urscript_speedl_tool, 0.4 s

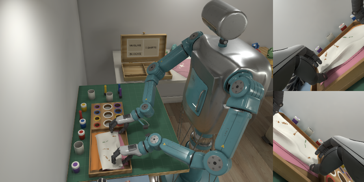R -82 892 824, -41 91 -6, -90 -42 -14, 32, tips 15 23 125, 21 71 125, 4 71 126. L -50 894 628, -41 91 -7, 90 41 14, 33, tips 15 -23 124, 21 -71 126, 4 -71 126. Base. Camera 1696, 2 59 81, 100 -4 0

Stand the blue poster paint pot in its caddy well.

speedl(in_tool([0.001, -0.004, -0.005, 0.00, 0.00, 0.00]), a=5) # right
rq_move(165) # right
set_thumb([0.000, 0.000, 0.000]) # right
set_index([0.000, 0.000, 0.000]) # right
set_middle([0.000, 0.000, 0.000]) # right
speedl(in_tool([-0.001, 0.004, -0.005, 0.00, 0.00, 0.00]), a=5) # left
rq_move(164) # left
set_thumb([0.000, 0.000, 0.000]) # left
set_index([0.000, 0.000, 0.000]) # left
set_middle([0.000, 0.000, 0.000]) # left
set_base([0.000, 0.000, 0.000])
